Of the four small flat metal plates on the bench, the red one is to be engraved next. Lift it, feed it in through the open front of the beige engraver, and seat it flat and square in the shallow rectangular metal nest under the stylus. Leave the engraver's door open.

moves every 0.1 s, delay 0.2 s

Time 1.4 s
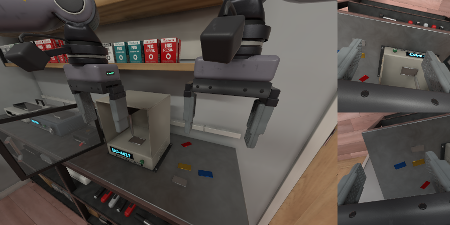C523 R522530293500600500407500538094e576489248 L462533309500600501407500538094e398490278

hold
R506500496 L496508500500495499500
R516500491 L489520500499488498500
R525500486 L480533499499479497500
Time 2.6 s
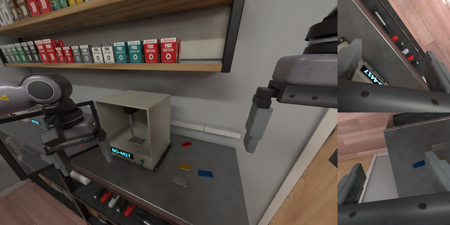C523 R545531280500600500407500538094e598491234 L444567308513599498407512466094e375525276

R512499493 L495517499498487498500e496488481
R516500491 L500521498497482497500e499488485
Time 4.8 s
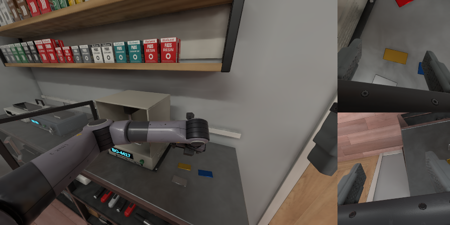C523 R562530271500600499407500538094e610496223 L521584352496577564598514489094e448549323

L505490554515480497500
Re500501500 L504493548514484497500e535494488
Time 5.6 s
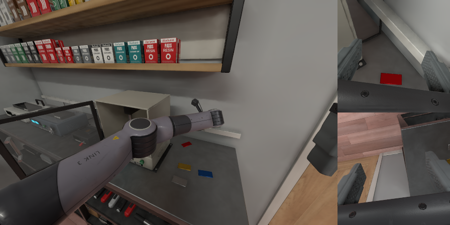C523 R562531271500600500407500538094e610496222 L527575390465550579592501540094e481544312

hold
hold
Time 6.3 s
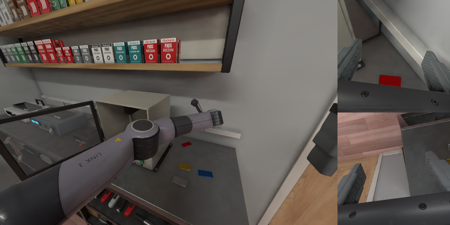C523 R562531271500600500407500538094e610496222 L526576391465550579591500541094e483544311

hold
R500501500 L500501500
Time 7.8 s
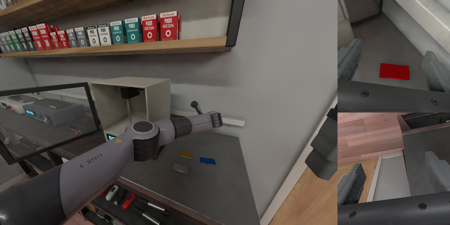C523 R562532271500600500407500538094e611497222 L526578391465550579591500541094e483545311

R500516500e499518500 L500516500e499518500
R500511500e497516500 L500511500e499515501
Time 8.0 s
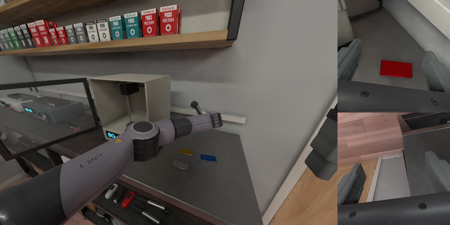C523 R562532271500600499407500538094e611497222 L526578391465550579591500541094e483546311

L500504500
hold
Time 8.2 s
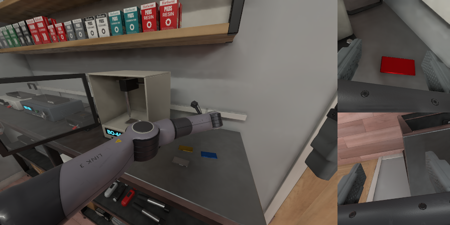C523 R562532271500600499407500538094e611497222 L526578391465550579591500541094e483545311

L500500500
R500502500
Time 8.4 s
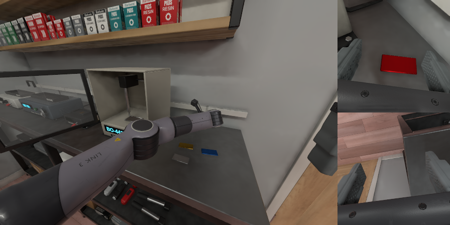C523 R562530271500600500407500538094e610496222 L526576391465550579591500541094e483544311

hold
L501501500
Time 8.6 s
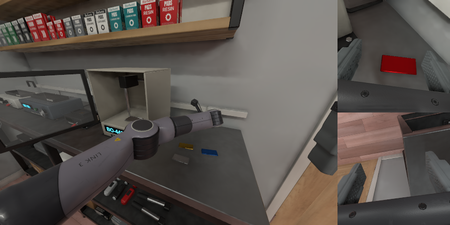C523 R562530271500600500407500538094e610496222 L526576391465550579591500541094e483544311

L504504500500500499500
L506507500
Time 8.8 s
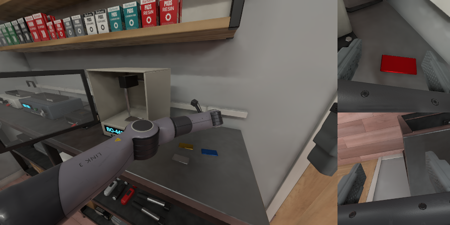C523 R562530271500600500407500538094e610496222 L526576391465550579591500541094e483545311

L504509499
L502509500500501500500
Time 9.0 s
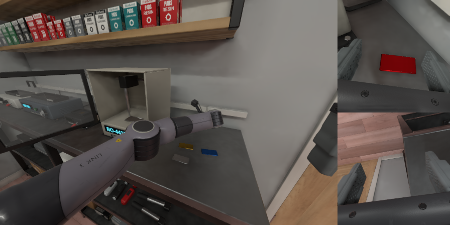C523 R562530271500600500407500538094e610496222 L527577391465550579591500541094e484545310

L500508501
L499506500
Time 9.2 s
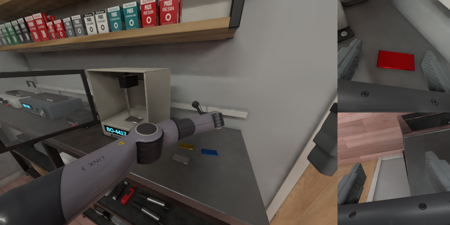C523 R562531271500600500407500538094e610496222 L528579391465550579591500541094e486546309

hold
hold
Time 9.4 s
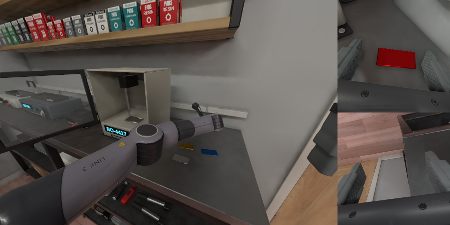C523 R562530271500600499407500538094e610496222 L528581391466550579592500540094e486547309

L499502500500500500460
L499502500500499500460
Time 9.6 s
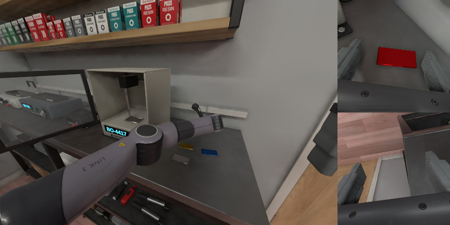C523 R562531271500600500407500538094e610496222 L528581391466550580592500540094e485547309

L499502500499499500460
hold
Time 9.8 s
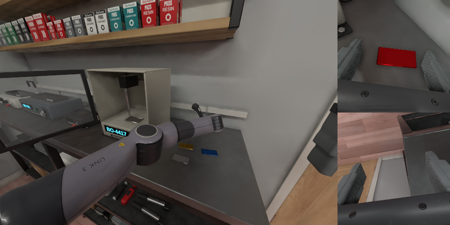C523 R562531271500600500407500538094e610496222 L528581391466550580592500540094e485547309

L499502501500500500460
L501502501500500500490
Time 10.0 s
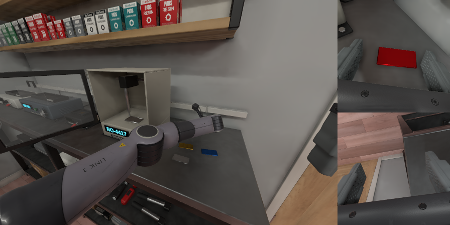C523 R562531271500600500407500538094e610496222 L528581391465550579592500540077e486547309

L500502500499500500490
L500502500499500499490
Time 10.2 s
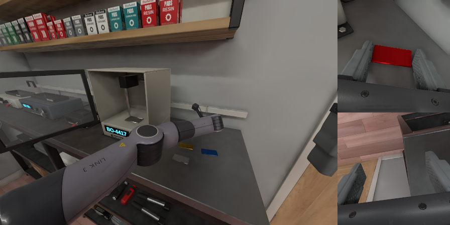C523 R562531271500600500407500538094e610496222 L528581391465549580592500540063e486547309

hold
hold
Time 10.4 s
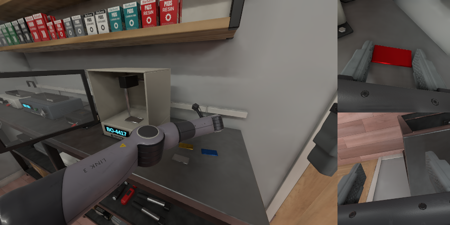C523 R562531271500600500407500538094e610496222 L528581391465549580591500540063e486547309

hold
hold
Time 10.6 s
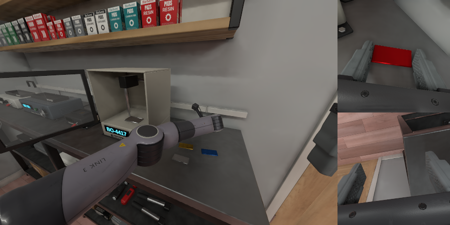C523 R562531271500600500407500538094e610496222 L528581391465550579591499540063e486547309

L499487494499501500500
L498474487
L493471479498501500500
